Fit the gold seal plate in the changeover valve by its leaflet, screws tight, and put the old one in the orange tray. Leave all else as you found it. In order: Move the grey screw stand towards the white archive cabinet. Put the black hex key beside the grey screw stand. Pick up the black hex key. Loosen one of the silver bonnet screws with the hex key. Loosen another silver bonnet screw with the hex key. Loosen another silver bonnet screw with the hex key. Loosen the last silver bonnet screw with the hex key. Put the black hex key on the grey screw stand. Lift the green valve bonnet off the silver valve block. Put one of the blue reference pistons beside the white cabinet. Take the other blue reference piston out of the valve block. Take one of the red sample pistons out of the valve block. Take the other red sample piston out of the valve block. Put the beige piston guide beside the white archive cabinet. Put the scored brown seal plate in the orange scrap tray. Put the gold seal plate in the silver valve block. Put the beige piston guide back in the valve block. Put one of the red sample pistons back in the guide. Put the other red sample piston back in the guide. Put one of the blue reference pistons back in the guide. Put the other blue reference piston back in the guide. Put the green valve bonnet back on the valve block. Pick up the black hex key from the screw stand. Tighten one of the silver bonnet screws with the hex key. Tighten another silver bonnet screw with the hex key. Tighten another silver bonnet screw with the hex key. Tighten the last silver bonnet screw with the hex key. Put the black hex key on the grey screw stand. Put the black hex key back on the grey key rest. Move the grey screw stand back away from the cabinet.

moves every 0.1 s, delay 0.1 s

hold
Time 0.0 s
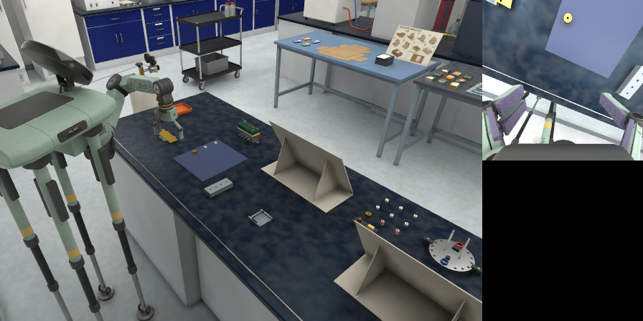C534 R417711609500600500590500457120e348671664

R500502500
R500506500
R500507500
hold
hold
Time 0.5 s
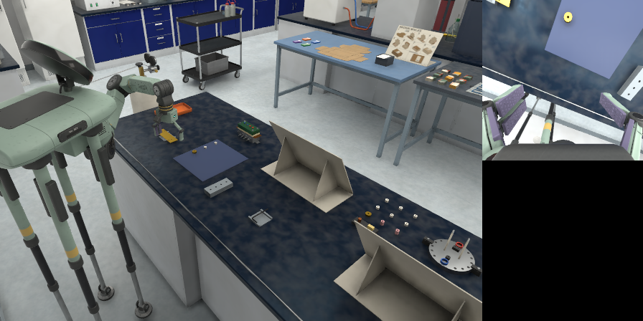C534 R417713609500600500590500457120e348672665

hold
B500501496
B500503485
B500506469
B499509454
B499512442
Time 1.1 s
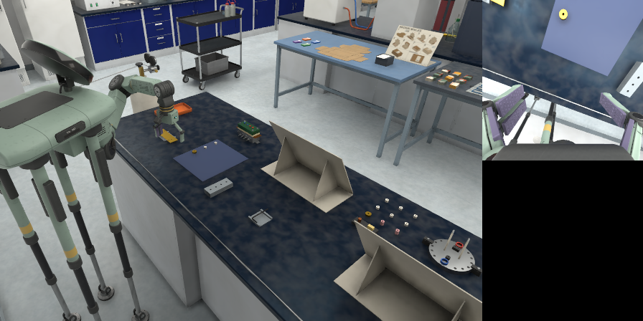C534 R419713605500600500589500453120e353672664

B499513434
B500514431
B500514430
B500513434
B499512442
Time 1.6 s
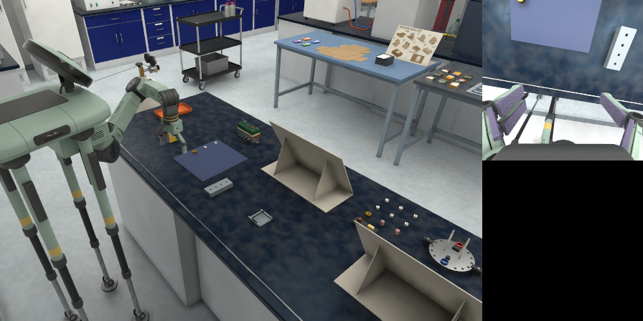C534 R427713582500600500575500434120e377672655

B499510452
B500507464
B500504479
hold
hold
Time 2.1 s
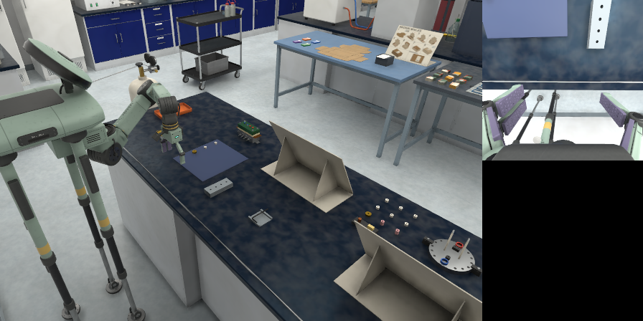C534 R429713566500600500563500423120e391672646

hold
hold
hold
hold
R508498501500500500460
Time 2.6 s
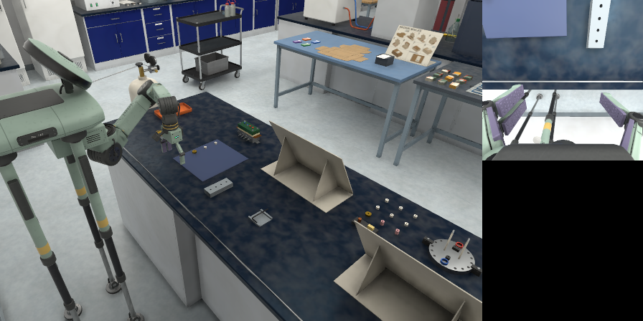C534 R429713566500600500564500423120e391672646

R517497501500500500460
R528499502500500500460
R538502503500500500460
R547507503500500500461
R553513504
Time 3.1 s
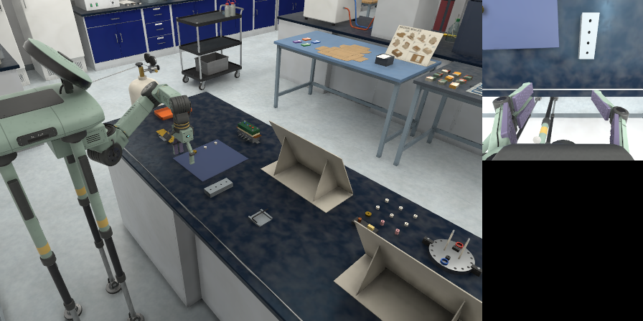C534 R443713567499600500563500423094e396673643

R553521504
R552528504
R545534503
R538539503
R526539502
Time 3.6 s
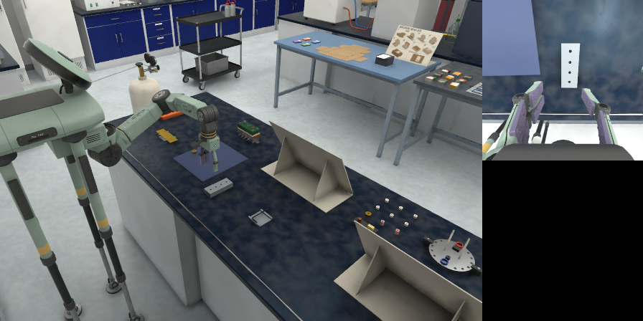C534 R469726569499600500563501423068e409680636

R516535501
R508526501
R504518500
R501509500
hold
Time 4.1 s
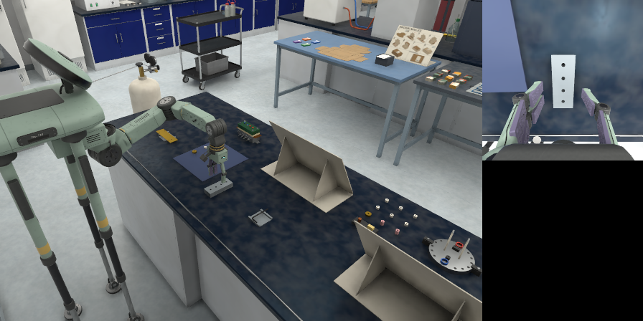C534 R475741570500600500563500423068e414688636

hold
hold
hold
R500509500
R500518499
R499525499
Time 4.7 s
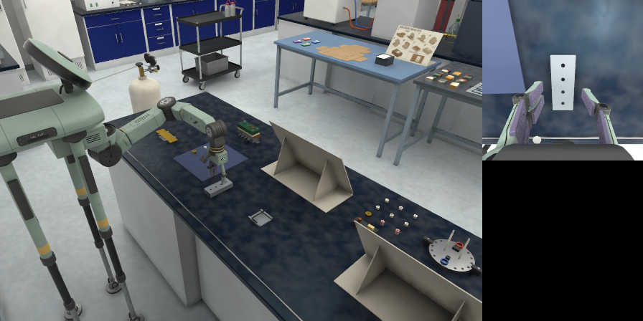C534 R475743570500600500564500423068e414689636

R500525499
R500523500
R500516500
R499509500
hold
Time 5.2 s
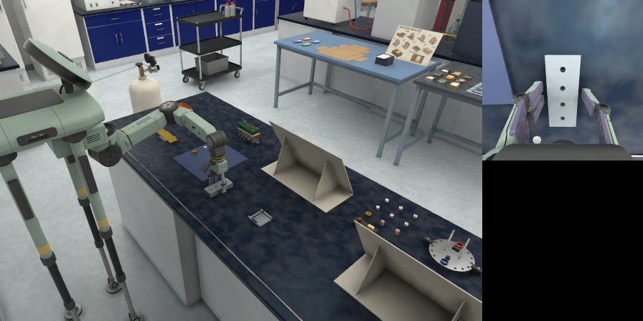C534 R475754569500600500563500423068e415694637

R500500500
hold
R501500500500500500460
R500500500500500500460
R500500500500500500460
R500500500500500500460
R500500500500500500460
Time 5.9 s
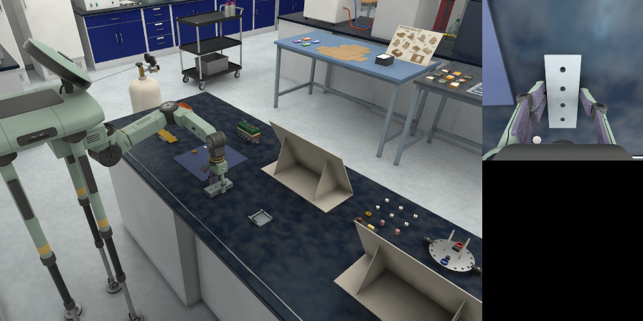C534 R475755569500600500563500423057e415695637

R500500500500500500460
R500500500500500500490
R500500500500500500490
R500500500500500500490
hold
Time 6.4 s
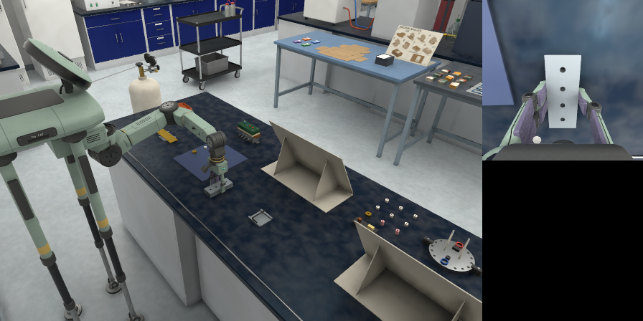C534 R475755569500600500563500423050e415695637

hold
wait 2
R500497500
R500495500
hold
hold
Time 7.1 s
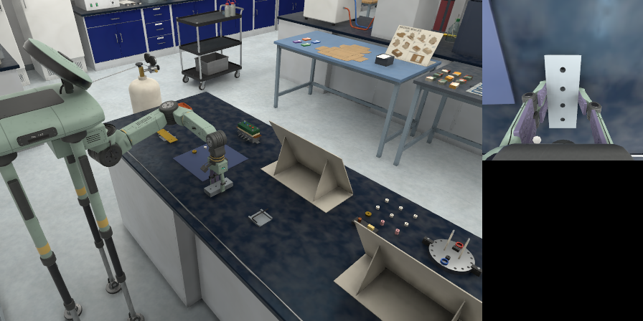C534 R475753569500600500563500423049e415694637

hold
R500494500
R500488500
R500481500
R499478502
R496478513
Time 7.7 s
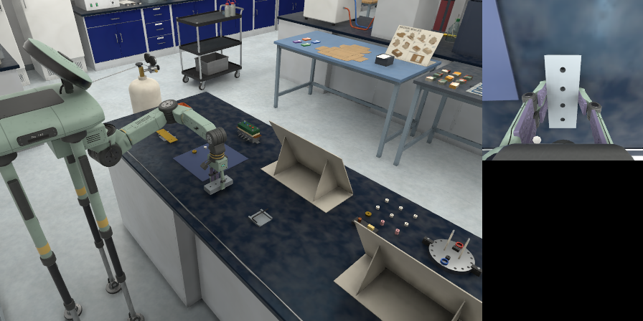C534 R475749569500600500563500423049e414692637

R492481528
R487487544
R483493555
R482498559
R482499562
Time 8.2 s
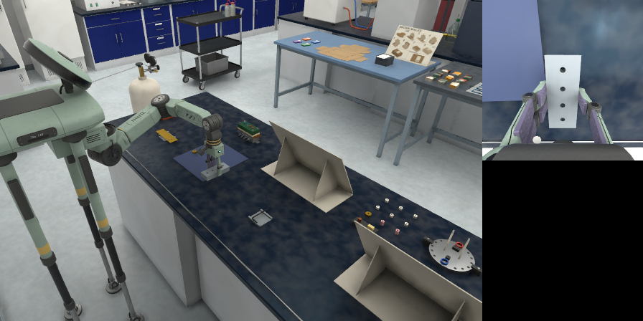C534 R470741586500600500563500423049e402689646

R482500561
R481500563
R481500563
R482499562
R481499563
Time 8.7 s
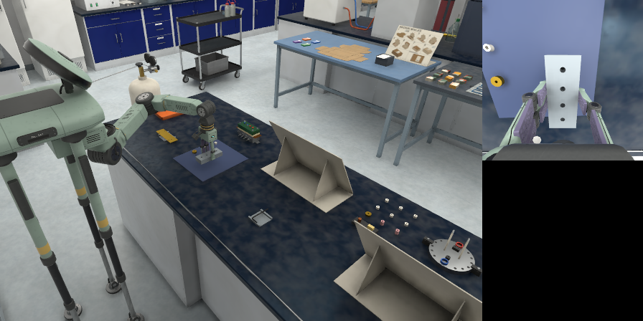C534 R460741619500600499563499423049e379693659

R481499562
R482500562
R482500562
R481499563
R481500561
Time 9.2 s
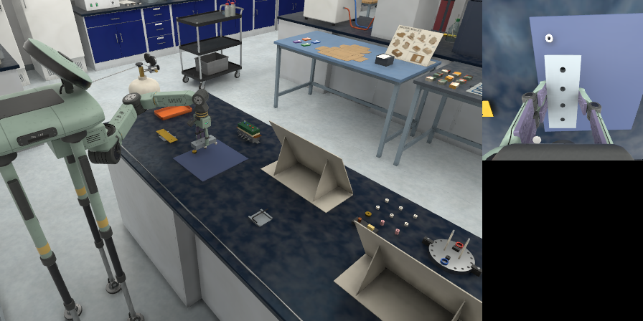C534 R450741653500600499563499423049e362696664

R482502560
R484506554
R488511543
R492516530
R497521515
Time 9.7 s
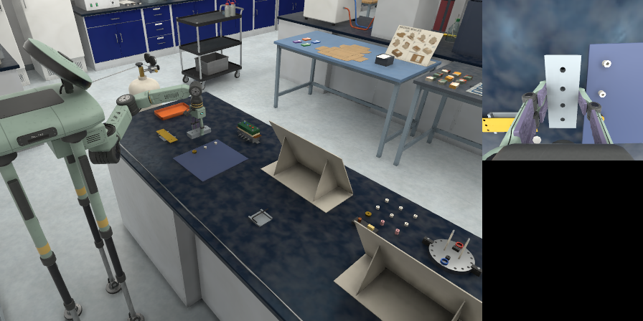C534 R441744682500600499563499423049e354698665

R499524505
R500520499
R500513499
hold
hold
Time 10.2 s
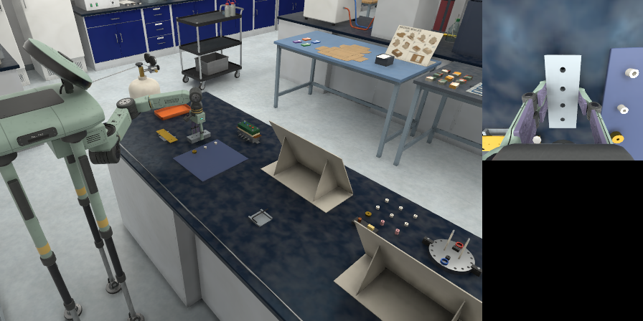C534 R440754686500600500563500423049e353703665

hold
R501500499500500500516
hold
R500500500
hold
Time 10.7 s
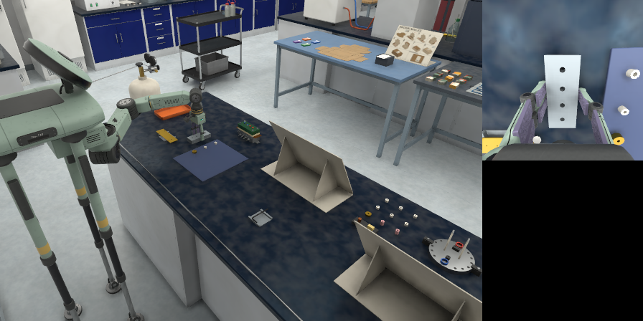C534 R440754686500600500563500423061e353703665

hold
hold
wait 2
R500495500
R500490500
R500485500
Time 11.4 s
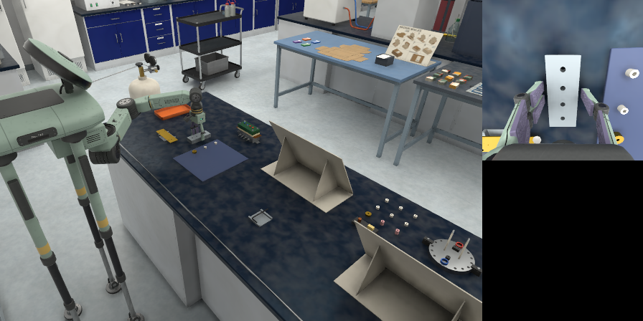C534 R440753686500600500564500423066e353703665

R501482498
R505479488
R512478476
R519481460499500499500
R524488450498500498500
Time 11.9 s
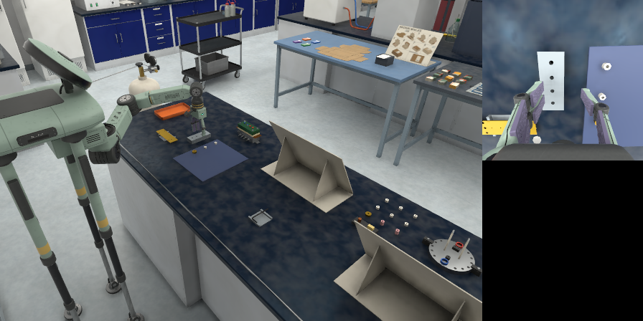C534 R444743679500600500564500423066e355698665

R527494443497500498500
R529498440497500498500
R529500439496500497500
R529500439496500497500
R529500440496500497500
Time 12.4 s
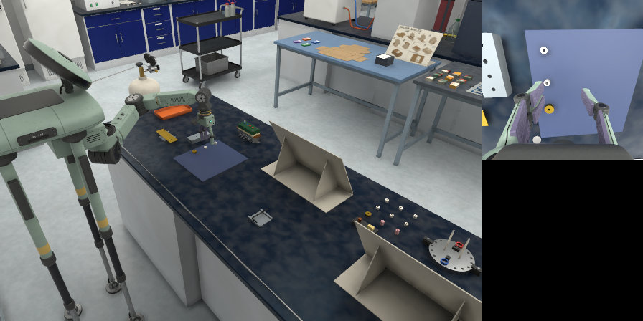C534 R458741648505600495564493423066e366696663

R530500440496501497500
R529500441496501497500
R529500439496500496500
R528500440496500496500
R529500440496500497500
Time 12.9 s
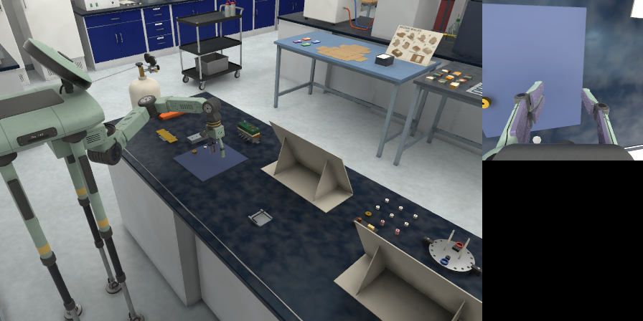C534 R474741616510599489563485423066e384696658

R529500439496500497500
R529500440496500497500
R529500440496500496500
R529500441496500496500
R529500442496500497500
